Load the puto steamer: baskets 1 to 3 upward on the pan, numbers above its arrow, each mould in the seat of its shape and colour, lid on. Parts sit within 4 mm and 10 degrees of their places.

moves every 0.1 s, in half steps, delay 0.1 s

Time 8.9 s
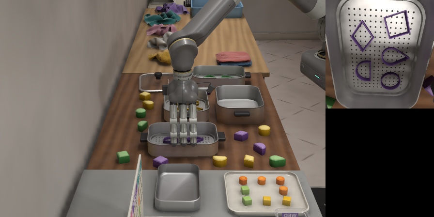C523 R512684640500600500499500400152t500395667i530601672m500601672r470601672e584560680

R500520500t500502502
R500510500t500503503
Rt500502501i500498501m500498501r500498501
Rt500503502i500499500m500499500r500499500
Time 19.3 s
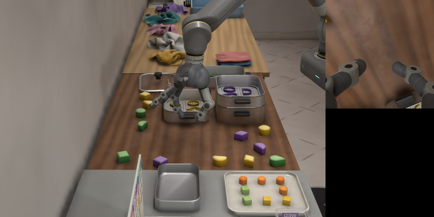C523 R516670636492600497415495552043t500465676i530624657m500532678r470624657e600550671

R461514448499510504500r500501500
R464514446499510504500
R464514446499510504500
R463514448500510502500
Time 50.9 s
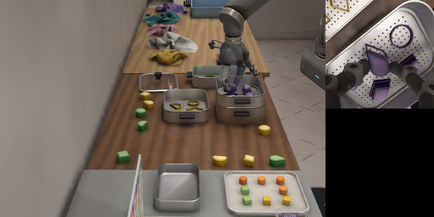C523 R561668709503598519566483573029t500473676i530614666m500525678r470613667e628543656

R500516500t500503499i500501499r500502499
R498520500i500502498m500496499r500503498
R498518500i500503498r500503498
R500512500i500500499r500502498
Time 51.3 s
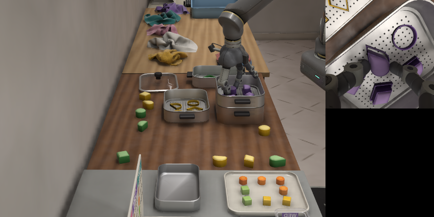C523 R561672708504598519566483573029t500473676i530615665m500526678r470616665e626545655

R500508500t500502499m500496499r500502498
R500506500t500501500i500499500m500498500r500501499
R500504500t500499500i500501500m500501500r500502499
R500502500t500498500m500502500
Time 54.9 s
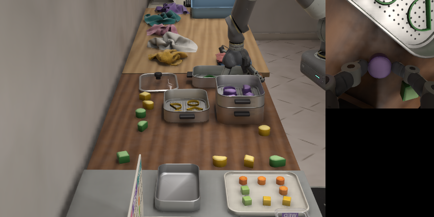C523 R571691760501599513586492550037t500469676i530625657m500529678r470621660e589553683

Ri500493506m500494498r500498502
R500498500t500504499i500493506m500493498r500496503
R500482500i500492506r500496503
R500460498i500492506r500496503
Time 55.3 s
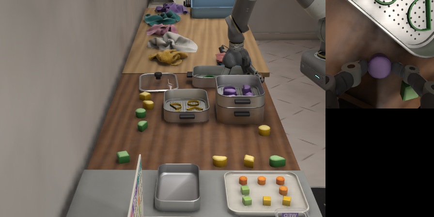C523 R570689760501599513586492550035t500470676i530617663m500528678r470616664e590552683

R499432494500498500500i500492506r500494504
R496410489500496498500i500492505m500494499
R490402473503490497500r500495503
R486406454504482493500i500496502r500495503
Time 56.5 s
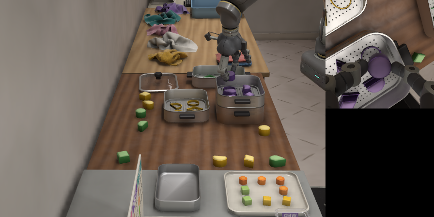C523 R560666725505596528553473581035t500470676i530604672m500528678r470605671e623543659

R500518498
hold
R500500500
hold
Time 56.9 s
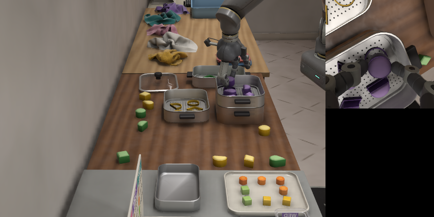C523 R560668725505596528552474581035t500470676i530604672m500528678r470604672e622543659

hold
R500508500498498500500i500502499m500495499r500502499
R500518500t500503499i500503498m500496499r500503498
R500520502i500505497r500505497
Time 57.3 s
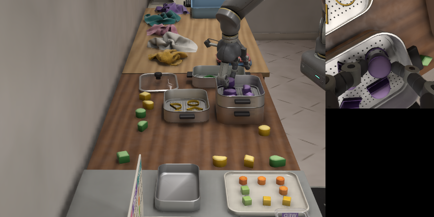C523 R560670725505596527552475582036t500470676i530606671m500528678r470606671e620544660

R500518502i500505497m500497499r500505497
R500514500i500505497r500505497
R500508500t500502500
R500504500t500501500i500499500m500499500r500499500
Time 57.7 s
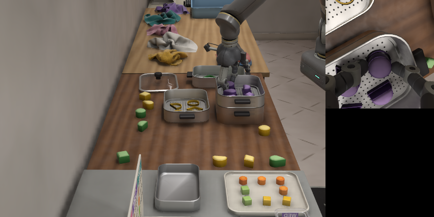C523 R560673725505596527552475582036t500470676i530611668m500529678r470611667e618545659

R500504500t500499500i500497502m500501500r500497502
Rt500498500m500502500
R500498500t500497500i500499501m500502500
R500488500
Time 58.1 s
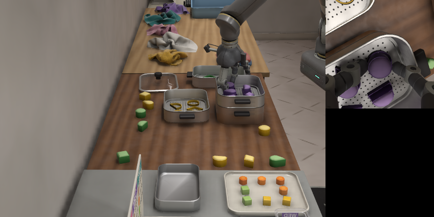C523 R560673725505596527552475582041t500467676i530609669m500531678r470608669e618545659

R500476500
R500458500t500499500i500507495r500507495
R500442500i500511492r500512492
R500446500i500512491r500513491
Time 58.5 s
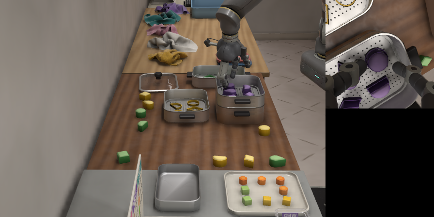C523 R560665725504596527552475582042t500466676i530615665m500532678r470614665e624541660

R500460500i500509493r500509493
R500478500i500505495r500504496
Ri500503497r500503497
Ri500502498r500503497
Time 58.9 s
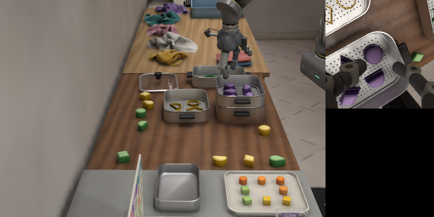C523 R560659725504596527552475582042t500466676i530621661m500532678r470621660e627540661

Ri500503497r500505496
R498500500
R485500503498498500500i500505496r500503497
R466502504496496499500
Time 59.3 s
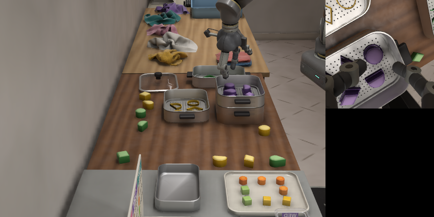C523 R559659725504596527551475582042t500466676i530621660m500532678r470625657e626540661

R439504506495492497500i500504496
R414504506493490494500i500501499
R401506509492488492500
R395508510490488491500
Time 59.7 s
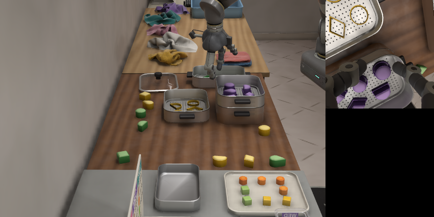C523 R541660726507597522544477587042t500466676i530625657m500532678r470625657e610545666

R393508509489488493500
R391508509491486494500
R391508509492486492500
R393510509492486492500
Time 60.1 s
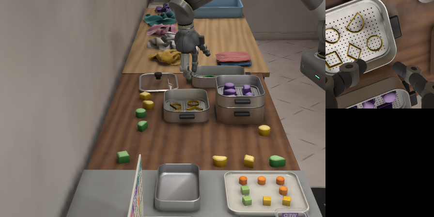C523 R517662728513598517533480592042t500466676i530625657m500532678r470625657e589557674

R403512510491488494500
R416512507493490496500
R439512504495492497500
R464512504
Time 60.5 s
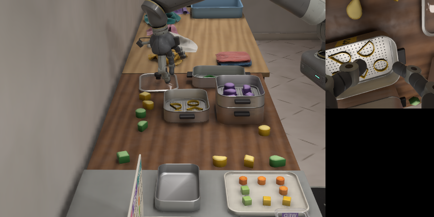C523 R499665729517598513525483595042t500466676i530625657m500532678r470625657e575570684

R483508502498498501500
hold
hold
Rm500501500
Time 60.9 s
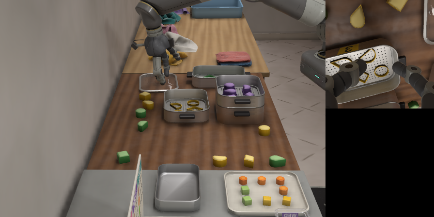C523 R497666730517598512524484596042t500466676i530625657m500532678r470625657e574572686

Rt500490502m500510501r500499500
Rt500462503i500498502m500531502r500498502
Rt500438494i500498501m500560495r500496502
Rt500431482i500494503m500570484r500495503
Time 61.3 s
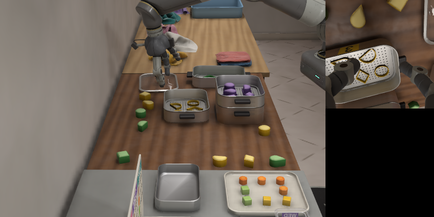C523 R497666730517598512524484596106t500435679i530624658m500564681r470623658e574572686

Rt500448478i500495502m500552481r500497501
Rt500469482m500529484r500499500
Rt500485490m500512492
Rt500493495
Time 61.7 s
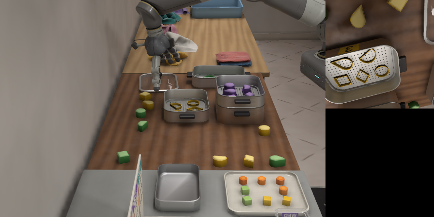C523 R497666729517598512524484596152t500384659i530618660m500617661r470619660e574572686

Rt500497497
R505500505t500509508i500487509m500488508r500487509
R520502521500498502500i500487508
R539504542499496504500
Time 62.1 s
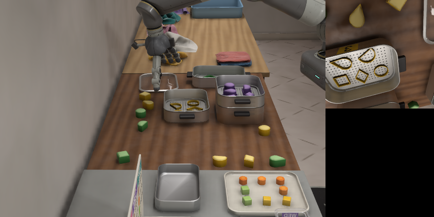C523 R499666731516598512524484596152t500387663i530609666m500610666r470610666e575570686

R562506568497494505500i500496502
R577508584495494505500
R583508592495494505500r500499500
R583510592496494507500t500501500
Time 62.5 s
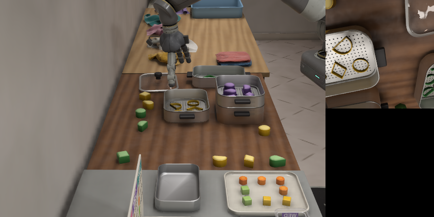C523 R514668749511599509519488597152t500392666i530606668m500606668r470606669e581559691

R583510592496494507500
R583510592495494505500
R583512592495494505500
R583514590495494505500e518476556
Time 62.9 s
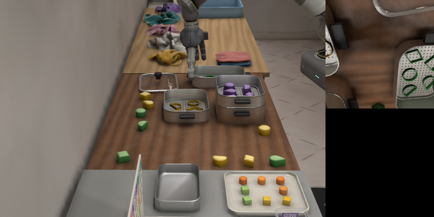C523 R533671769506600506515494599152t500393666i530606668m500606668r470606669e586550704

R583512590495494505500
R579514589497494505500
R575516584497496505500
R562514568497496503500
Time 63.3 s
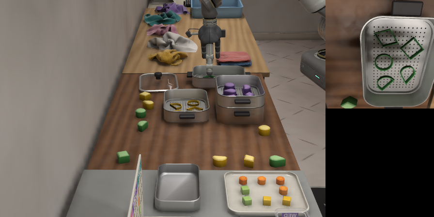C523 R551674789501600502510498599152t500393666i530606668m500606668r470606669e590547719

R542514547498496501500
R523512524
R508506508
hold
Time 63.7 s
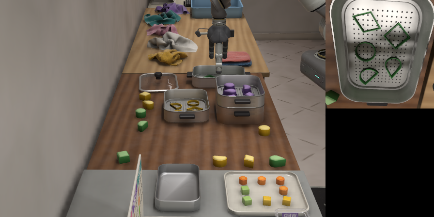C523 R557677796500600500508500600152t500393666i530606668m500606668r470606669e590547725

hold
R502514500500502502500t500499500m500498501r500499501
R502530500t500503502i500498501m500496502r500497502
R501536502t500502502i500497502m500496503r500496503
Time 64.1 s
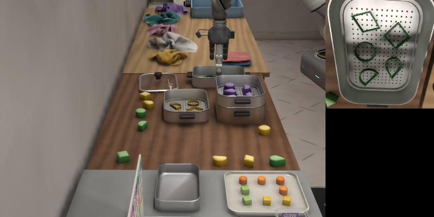C523 R557680796500600500510500600152t500392666i530605668m500604669r470605669e589549726

R500534500t500504502i500498501m500498501r500497501
R500528500t500511506i500495503m500495503r500494503
R500520500t500505503i500497502m500496502r500497502
Rt500501501i500498502
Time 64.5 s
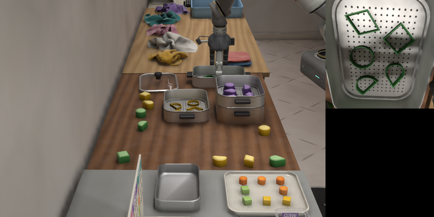C523 R557686796500600500509500600152t500400671i530601671m500600672r470599672e587552728

R500502500t500499500i500498502m500499501
Rt500504502i500498501m500498501r500497501
Rt500501501i500498502m500500501r500498502
Rt500508505i500491506m500492505r500496503
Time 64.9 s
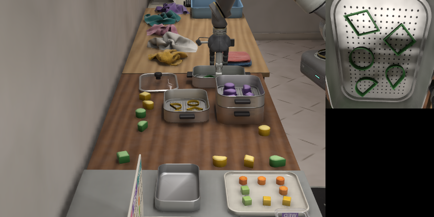C523 R557687796500600500509500600152t500400671i530599673m500598673r470598674e587552728

Rt500499500i500501500m500501500r500501500
Rt500508504i500497501m500497501r500496501
Rt500517507i500493502m500494502r500492503
Rt500521508i500490504m500490504r500490504
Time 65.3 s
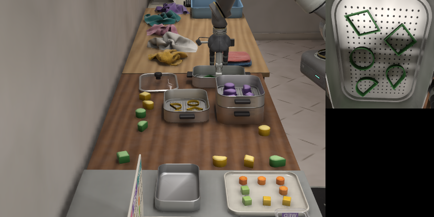C523 R557687796500600500509500600152t500403673i530596675m500596674r470596674e587552728

Rt500523508i500488505m500487505r500487505
Rt500522508i500487505
Rr500486506
hold
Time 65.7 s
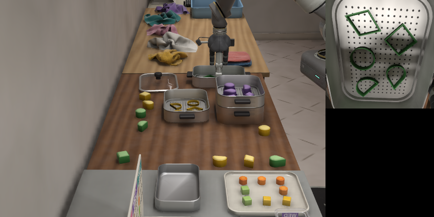C523 R557687796500600500509500600152t500404674i530596675m500596675r470596675e587552728

hold
R500482498
R501458494500502500500
R502428484500508500500
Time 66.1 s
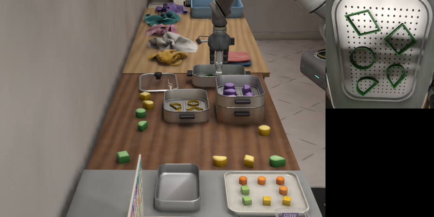C523 R557682795500600500510500599152t500404673i530596675m500596675r470596675e589549726

R503406470500516500500
R504402448500526500500
R509414430500536500500
R509430418498540500500
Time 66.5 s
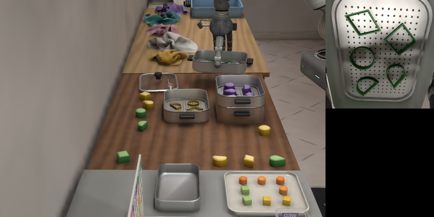C523 R558662785499600501529499596152t500404673i530596675m500596675r470596675e601538713

R510446414499542498500
R510460414499542498500
R509472418498540500500
R509478420498540500500
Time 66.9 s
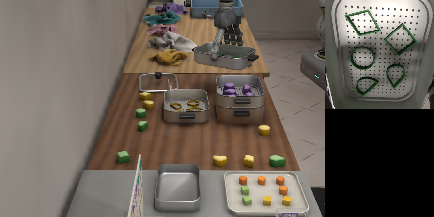C523 R561653766499600501558500581152t500404673i530596675m500596675r470596675e614531701

R508484424499538498500
R509488426499536498500
R509492426498536500500
R509494426498536500500e540492469
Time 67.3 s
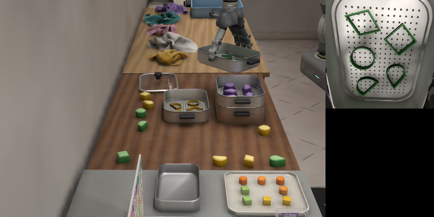C523 R563650749499600501580500561152t500404673i530596675m500596675r470596675e624528692

R510496424500536500500t500521508
R510500424500538500500
R510502416499540498500
R509506410499544498500
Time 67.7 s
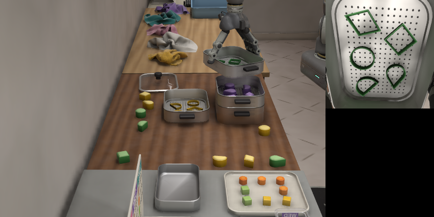C523 R565650729500600501596500529152t500404673i530595675m500595675r470596675e632529680

R512510408500546500500
R513512411500544500500e528534418
R509514426498536500500
R505516452498522500500
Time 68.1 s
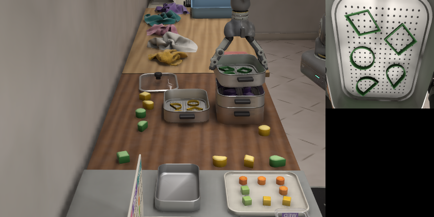C523 R567653713500600501600500501152t500403673i530595675m500595675r470596675e638536661

R504512476498512500500
R502504492
hold
hold
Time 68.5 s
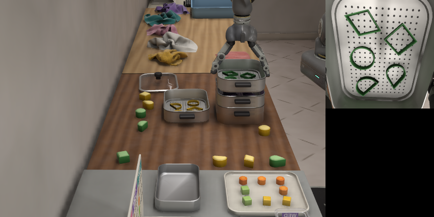C523 R568655709500600500600500495152t500403673i530595675m500595675r470596675e638538658

hold
R500506500498498500500t500520507
R500514500
R500518500
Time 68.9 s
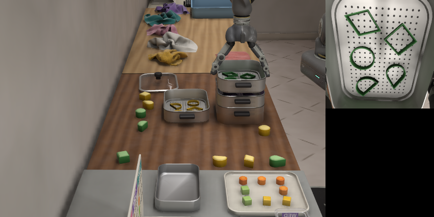C523 R568657709500600499600500496152t500403673i530595675m500595675r470595675e637538659

R500516500
R500514500
R500512500t500515507i500491504m500491504r500490504
Rt500505502i500497501m500497501r500497501
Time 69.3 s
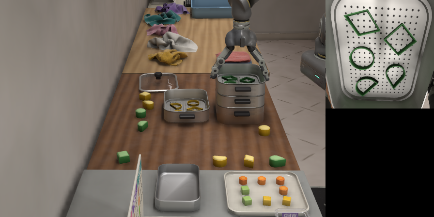C523 R568660709500600499600500496152t500403673i530595675m500595675r470595675e634539659

Rt500500499i500501500m500501500r500501500
R500502500t500499499i500502499m500502499r500502499
Rt500497499i500503498m500503498r500503498
Rt500496498i500504497m500504497r500504497
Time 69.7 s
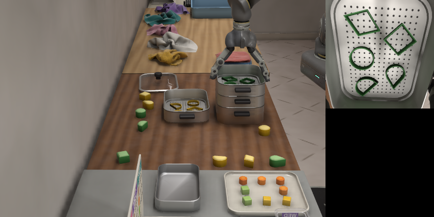C523 R568660709500600499600500496152t500400671i530597674m500597674r470598674e634539659

hold
Rt500497498i500503498m500503498r500504497
Rt500497498i500503498m500503498r500503498
hold
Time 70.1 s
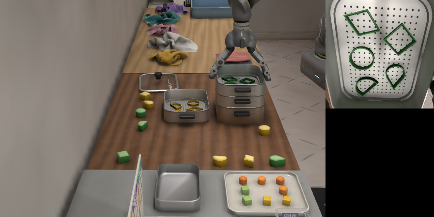C523 R568660709500600499600500496152t500397669i530601671m500601671r470602671e634539659

R500498500i500502499m500502499
R500486500t500498499
R500474500
R502460500
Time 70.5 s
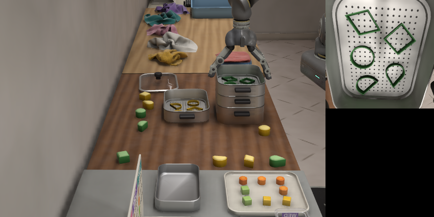C523 R568657709500600499600500496152t500395668i530603670m500603670r470603670e636538659

R501454502e529490507
R500460500e523490508
R498474500e514494503
R498488500
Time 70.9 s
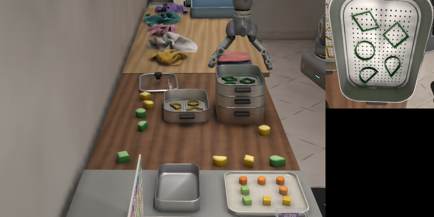C523 R568649709500600500600500496152t500394668i530603670m500603670r470603670e641537660

hold
hold
hold
Rt500501500i500502499r500502499
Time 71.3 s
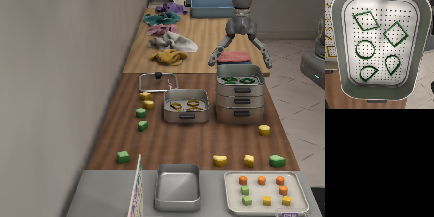C523 R568648709500600499600500496152t500394668i530603670m500603670r470603670e641537660

Rt500504503i500507497m500496503r500508496
Rt500508505i500514492m500492505r500515492
Rt500511507i500517490m500489507r500517489
Rt500510506i500511493m500491506r500510493
